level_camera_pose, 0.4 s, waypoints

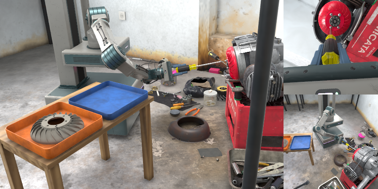R 207 583 1591, 98 -19 -12, 11 86 -49, 31. Base. Camera 952, -2 42 91, 100 6 0
R552646648598481488511586451031 B500500500

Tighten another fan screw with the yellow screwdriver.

R552646648598481488511586451021
